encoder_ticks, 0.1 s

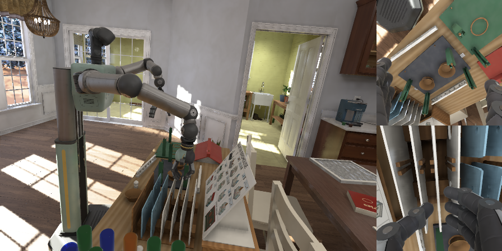R joints 100 48 -128 66 -68 20 -59, 574 -473 205, -7 1 -100, -98 21 7, 15, tips 0 -17 145, 23 15 147, 0 15 147, -23 15 147. L joints 117 42 -108 125 -70 12 25, 455 137 361, 9 -13 -99, 86 51 1, 126, tips 0 76 145, 23 -74 147, 0 -74 147, -23 -74 147. Torso joints 797. Base. Camera 461 -1363 709, 13 95 -27, 99 -11 9
3191,2589,593,2802,1271,2277,1381,15,0,-17,145,23,15,147,0,15,147,-23,15,147,3378,2523,820,3476,1248,2184,2334,126,0,76,145,23,-74,147,0,-74,147,-23,-74,147,797,0,0,2048

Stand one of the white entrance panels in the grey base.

3177,2587,594,2799,1284,2269,1385,15,0,-17,144,23,16,147,0,16,147,-23,16,147,3378,2523,821,3477,1248,2184,2335,126,0,76,145,23,-73,147,0,-74,147,-23,-73,147,797,0,0,2048
